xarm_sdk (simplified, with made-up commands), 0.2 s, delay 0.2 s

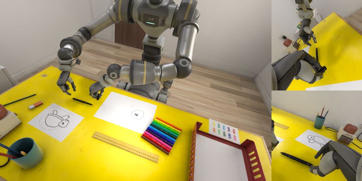R 660 -277 793, -2 40 -92, 100 -4 -3, 13, tips 12 21 105, 13 57 105, 5 37 62, -8 34 56, -18 33 50. L 626 -136 790, 0 0 -100, -41 91 0, 7, tips 13 -27 105, 20 -46 106, 5 -47 105, -8 -35 47, -18 -35 43. Camera 1059 207 1330, -71 -21 -67, -36 93 9
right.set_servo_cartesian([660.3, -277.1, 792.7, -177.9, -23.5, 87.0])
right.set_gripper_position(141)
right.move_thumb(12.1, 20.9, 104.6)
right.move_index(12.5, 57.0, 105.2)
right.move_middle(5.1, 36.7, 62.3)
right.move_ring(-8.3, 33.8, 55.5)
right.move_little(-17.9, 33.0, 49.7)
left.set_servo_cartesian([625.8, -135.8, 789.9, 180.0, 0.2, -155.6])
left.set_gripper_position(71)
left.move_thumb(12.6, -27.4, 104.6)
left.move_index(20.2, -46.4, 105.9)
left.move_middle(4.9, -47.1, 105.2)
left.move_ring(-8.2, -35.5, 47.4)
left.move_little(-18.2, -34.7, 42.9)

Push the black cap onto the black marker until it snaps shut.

right.set_servo_cartesian([660.7, -265.9, 777.8, -177.9, -24.0, 87.0])
right.move_thumb(12.2, 20.7, 104.6)
right.move_index(12.2, 57.2, 105.3)
right.move_middle(5.1, 36.6, 62.4)
right.move_ring(-8.3, 33.8, 55.6)
right.move_little(-17.6, 33.0, 49.8)
left.set_servo_cartesian([642.3, -128.2, 788.8, 180.0, 0.2, -137.9])
left.set_gripper_position(0)
left.move_thumb(14.0, -40.0, 100.3)
left.move_index(18.7, -39.8, 103.6)
left.move_middle(5.2, -42.7, 103.9)
left.move_ring(-8.3, -34.8, 48.2)
left.move_little(-17.9, -34.7, 42.7)
